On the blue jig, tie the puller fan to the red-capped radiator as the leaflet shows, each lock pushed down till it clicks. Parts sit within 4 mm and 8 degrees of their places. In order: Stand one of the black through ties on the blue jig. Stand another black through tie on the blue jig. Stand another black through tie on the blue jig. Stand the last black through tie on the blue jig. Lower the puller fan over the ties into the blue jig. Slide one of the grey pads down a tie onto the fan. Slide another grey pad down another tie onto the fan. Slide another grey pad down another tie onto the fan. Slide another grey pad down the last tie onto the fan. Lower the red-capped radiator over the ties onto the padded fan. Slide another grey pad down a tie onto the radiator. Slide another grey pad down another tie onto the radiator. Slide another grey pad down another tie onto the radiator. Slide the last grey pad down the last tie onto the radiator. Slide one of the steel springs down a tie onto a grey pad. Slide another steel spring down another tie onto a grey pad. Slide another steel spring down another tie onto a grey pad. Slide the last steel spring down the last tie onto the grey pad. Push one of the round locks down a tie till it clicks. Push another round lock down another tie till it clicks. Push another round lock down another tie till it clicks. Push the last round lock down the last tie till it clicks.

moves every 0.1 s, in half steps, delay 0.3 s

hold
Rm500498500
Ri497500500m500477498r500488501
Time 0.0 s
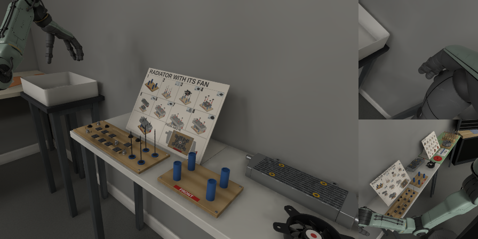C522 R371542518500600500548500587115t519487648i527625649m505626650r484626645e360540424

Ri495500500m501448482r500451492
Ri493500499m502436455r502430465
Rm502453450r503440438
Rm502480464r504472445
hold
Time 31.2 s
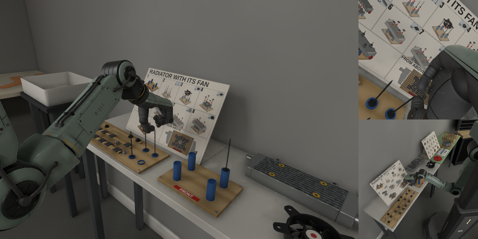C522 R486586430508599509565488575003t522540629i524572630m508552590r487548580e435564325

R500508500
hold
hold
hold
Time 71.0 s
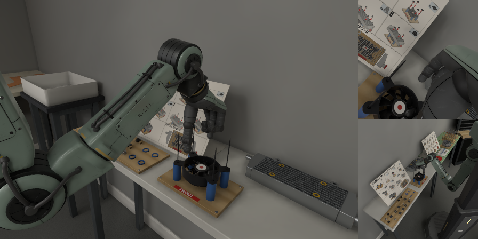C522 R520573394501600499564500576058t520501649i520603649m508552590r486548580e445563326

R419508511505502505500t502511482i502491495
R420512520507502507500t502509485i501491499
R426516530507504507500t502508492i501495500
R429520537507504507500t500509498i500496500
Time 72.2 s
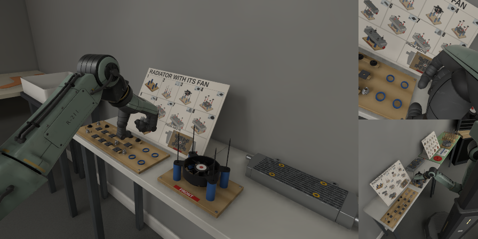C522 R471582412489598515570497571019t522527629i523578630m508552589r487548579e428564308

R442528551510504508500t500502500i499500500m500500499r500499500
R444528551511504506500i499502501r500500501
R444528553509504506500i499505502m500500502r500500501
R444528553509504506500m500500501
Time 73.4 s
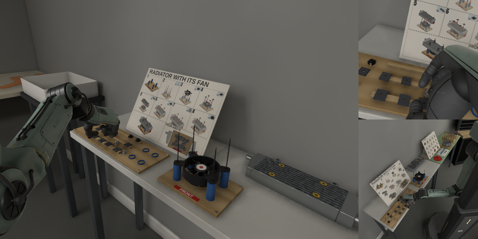C522 R431601447478591534577495563014t522533629i523580630m508552590r487548580e431564321

R484508513
hold
hold
hold
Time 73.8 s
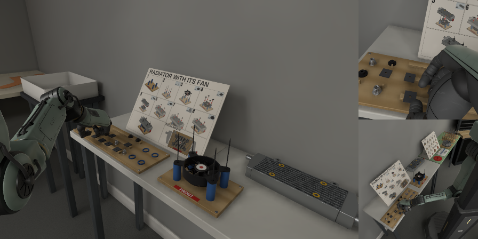C522 R421605456476590536578496563014t522533629i523580630m508552590r487548580e429563329

hold
R504512509
R505524517
R502524512
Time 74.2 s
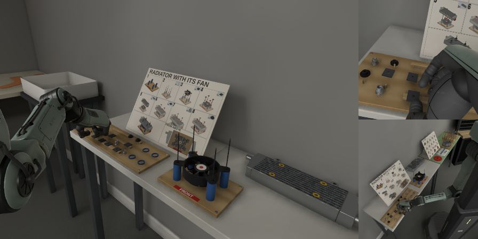C522 R421606457476590536578496563014t522533629i523580630m508552590r487548580e429563329

R501518504
R500510500
hold
hold
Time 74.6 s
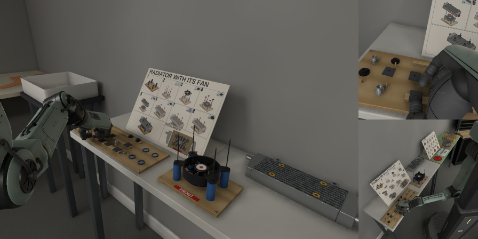C522 R421610459476590536578496563014t522533629i523580630m508552590r487548580e429563331

Rt500504500i500497500
Rt500505500i500495500
hold
Ri500495500
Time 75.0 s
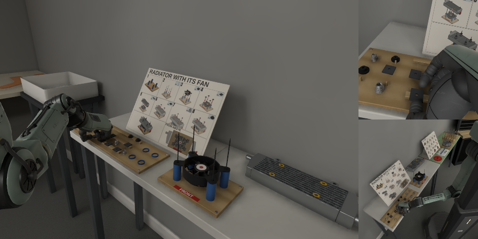C522 R421611459476590536578496563014t522533629i523580630m508552590r487548580e429563331

Ri501495500
Rt500498499i500498499m500500499r500500499
Rt500500498m500500496r500500497
Rt500503498i500497498r500500496
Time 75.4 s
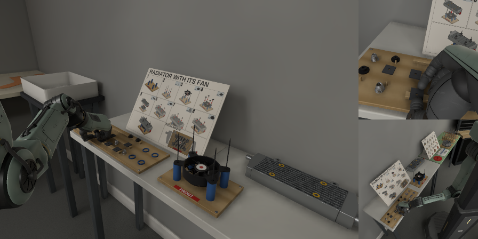C522 R421611459476590536578496563008t522537629i524575631m508552590r487548580e429563331

Ri500497499m500500496
Rm500500496r500500497
Rt500502500i500498500r500501497
hold
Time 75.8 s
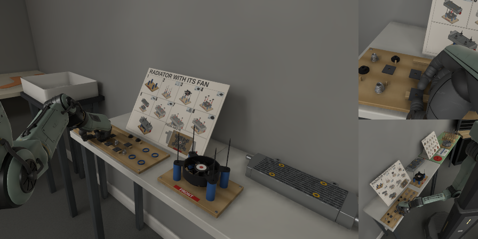C522 R421611459476590536578496563008t522536628i524574630m508552586r487549576e429563331

hold
R504488497
R511472492
R531464478
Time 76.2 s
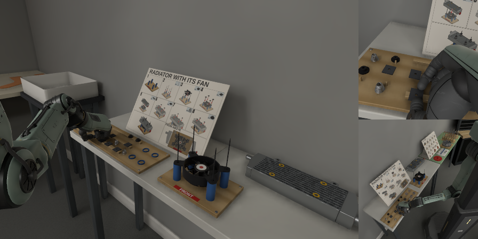C522 R421611459476590536578496563008t522537628i524574631m508552582r486549573e429563331

R553464464500498500500
R566462452
R574458448
R576458448t501503499i501497498m500500499r500500499
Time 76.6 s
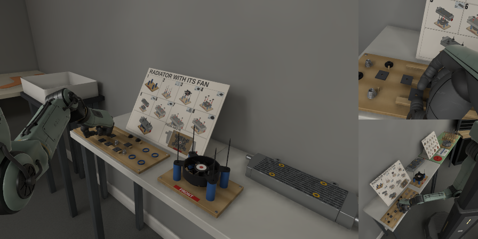C522 R426605456476590536578496563008t522537629i524574631m508552582r487549573e430563329

R574460448498498500500i501496498m500501498
R574460448t501504498m500501497r500501498
R576460448r500501498
R576458448500498500500m500500498r500501498
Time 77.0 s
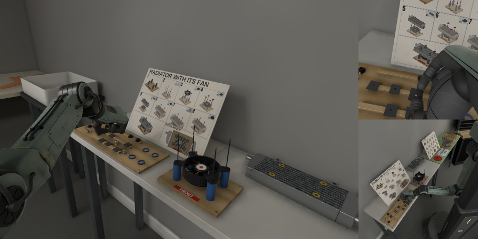C522 R443596444475590536577496564008t522536629i524574631m508552582r486549573e432564318

R574460448498498500500t500504499
R574460448
R576460448498500500500
R576458448498498500500
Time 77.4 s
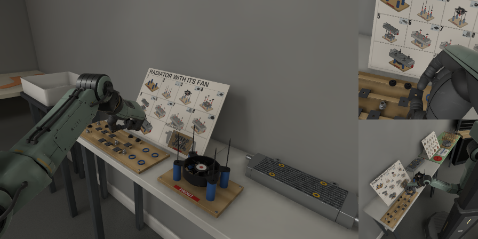C522 R460586432473590535576497565008t523536629i524574630m508553579r486551570e430564311

R576458448498498500500
R576462448
R578466447498500500500
R580472447
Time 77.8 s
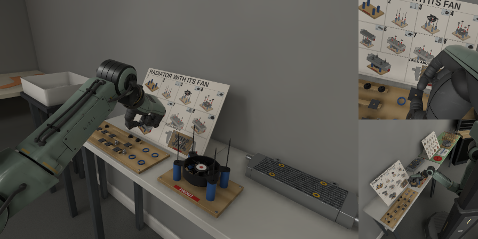C522 R476577420472590534575498566008t523537629i524574630m508553579r486551570e429564312

R582480445498498500500
R580488445
R574492450
R558496461498500500500
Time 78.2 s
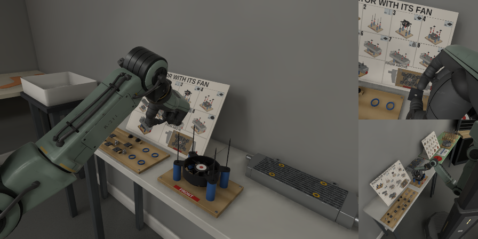C522 R494570408472590534575498567008t523537629i524574630m508553579r486551570e432564317

R538500475
R518500489
R506500497r500500499
R500500500t500502499i500498499m500500501r500500501
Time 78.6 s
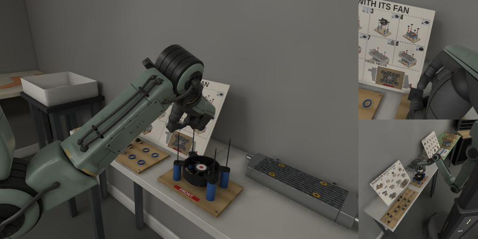C522 R508568398471590534574499567008t523537629i524574630m508553579r486551570e439564321

Rm500500502r500499502
hold
Rm500500502r500499502
R498500500498500500500
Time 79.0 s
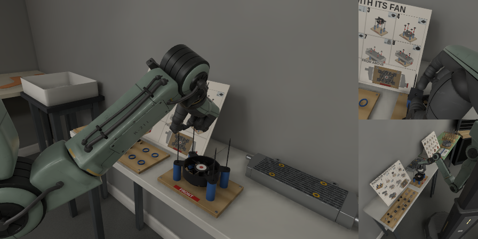C522 R509568397471590533574499567008t523536629i524574630m508553579r486551570e441564321

R492504499494496501500
R484508501492492501500
R486510500494494501500
R492510499496496503500
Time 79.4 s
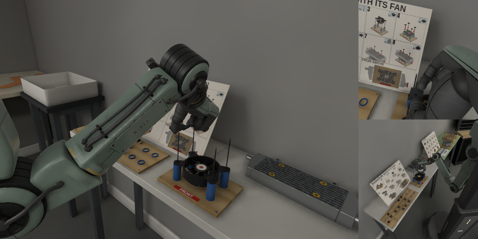C522 R509569397471590532574500567008t523536629i524574630m508553581r487549572e441564321

R496512501
R500514500
R500520500
R500528500
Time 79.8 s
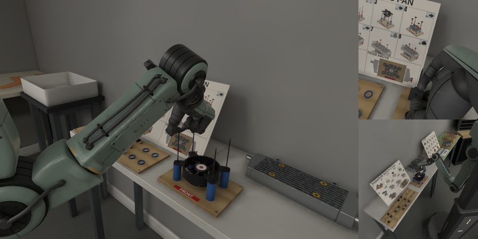C522 R506571397468591527571504570008t523536629i524574630m508553581r487549573e441564322

R500542500
R500554498
R500560500
R498562500
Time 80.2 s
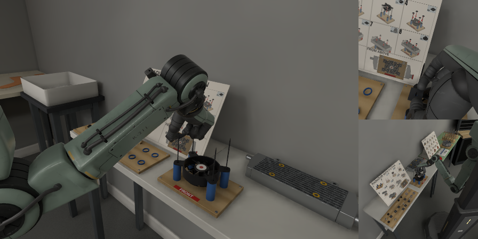C522 R506577397468591527571504571008t523536629i524574630m508553581r487549573e440564321

R498558500t500503498i500497499
R500552500500502498500
R500538498t500504499m500500499r500501499
R500522498t500504499i501496499m500500498r500501498
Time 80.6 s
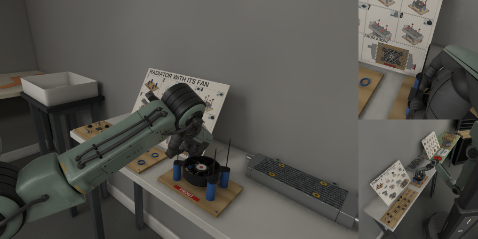C522 R506590397468591527571504571008t523536629i524574630m508553581r487549573e435564318

Ri501497499
R500504500t500503499
Rt500504498
Ri500497499
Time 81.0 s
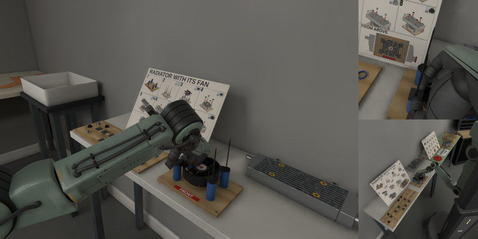C522 R506597397469591527571504570008t522536629i524573630m508553580r486550571e432564317

R500500500m500500499r500500499
hold
hold
hold
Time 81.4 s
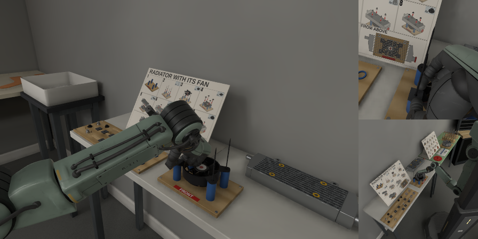C522 R506597397469591527571503570008t522536629i524573630m508553579r486550571e432564317

R500500500
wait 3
Rm500500499
Rt500502499i500499500
Rt500499500i500500499m500500501
Ri500501500m500500501
Rt500499500
Rt500499500i500502500
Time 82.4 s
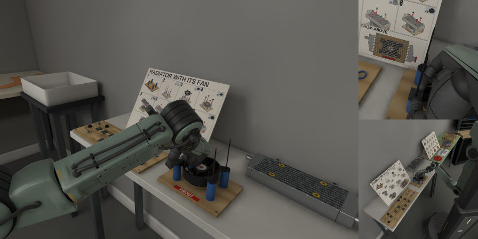C522 R506597397469591527571504570008t522536629i524573630m508553578r486550570e432564317

Rt500498500i499503500
Rt500497500i499504500
Rt500498500i499504501
Ri499504501
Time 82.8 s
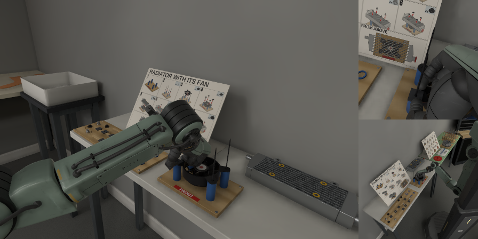C522 R506597397469591527571504570009t522535629i524574630m508553579r486550570e432564317

hold
R500486500
R500464500
R500436500m500499503r500499503
